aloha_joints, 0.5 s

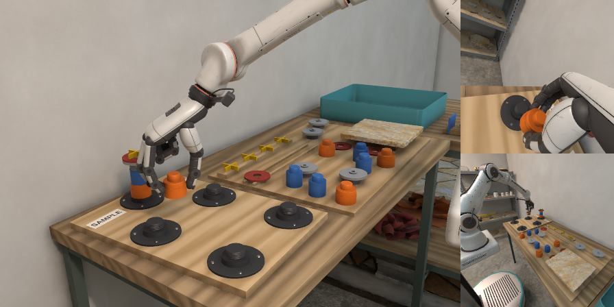R joints -17 38 83 20 32 -53, 742 287 946, -1 -1 -100, 77 64 -1, 46, tips 22 31 176, 34 98 178, 9 99 178, -15 61 80, -31 59 73. Torso joints 541. Base. Camera 151 1050 1355, 47 -81 -34, -87 -49 -4
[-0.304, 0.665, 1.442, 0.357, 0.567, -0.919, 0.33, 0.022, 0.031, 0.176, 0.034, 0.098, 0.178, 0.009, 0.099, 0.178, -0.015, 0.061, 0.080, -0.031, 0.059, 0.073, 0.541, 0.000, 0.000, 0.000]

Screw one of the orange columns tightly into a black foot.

[-0.362, 0.822, 1.275, 0.362, 0.554, -0.897, 0.23, 0.023, 0.046, 0.174, 0.033, 0.090, 0.176, 0.009, 0.091, 0.176, -0.015, 0.062, 0.079, -0.030, 0.059, 0.073, 0.541, 0.000, 0.000, 0.000]
